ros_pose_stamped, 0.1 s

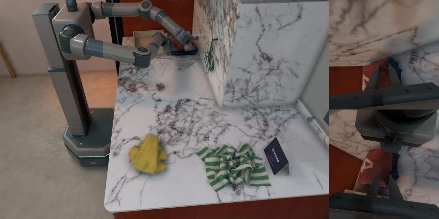R 714 156 70, 52 63 -58, 7 -71 -71, 26. L 849 169 70, 39 67 -63, 7 -71 -71, 26. Base. Camera 603 -1569 959, 1 75 -66, 100 -2 -1
right_pose: {position: {x: 0.7139, y: 0.1562, z: 0.0697}, orientation: {x: -0.886, y: 0.072, z: -0.261, w: 0.377}}
right_gripper: {position: 0.0260}
left_pose: {position: {x: 0.8488, y: 0.1688, z: 0.0695}, orientation: {x: -0.902, y: 0.044, z: -0.197, w: 0.381}}
left_gripper: {position: 0.0260}
base: {forward: 0.0000, left: 0.0000, turn_left: 0.000}

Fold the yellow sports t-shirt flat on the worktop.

right_pose: {position: {x: 0.7070, y: 0.1472, z: 0.0776}, orientation: {x: -0.886, y: 0.072, z: -0.261, w: 0.377}}
left_pose: {position: {x: 0.8433, y: 0.1596, z: 0.0782}, orientation: {x: -0.902, y: 0.044, z: -0.197, w: 0.382}}
base: {forward: 0.0000, left: 0.0001, turn_left: 0.000}
